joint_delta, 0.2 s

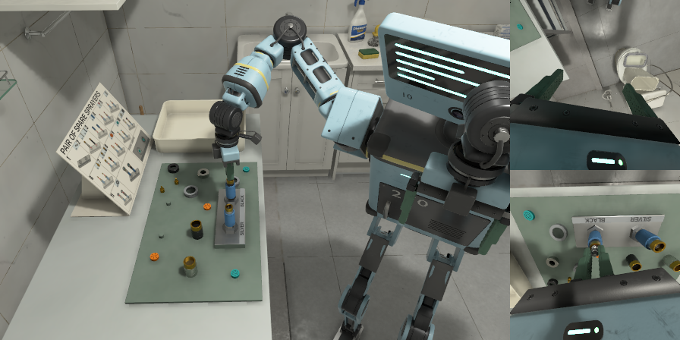R joints 71 133 -66 128 108 -62 42, 205 -557 145, 0 0 -100, 71 70 0, 13. L joints 150 10 -76 76 119 -115 76, 431 23 450, 0 0 -100, 0 100 0, 110. Torso joints 399. Base. Camera 931 -19 912, -65 -40 -64, -52 85 0

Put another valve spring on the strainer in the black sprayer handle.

R499498497500497503501497
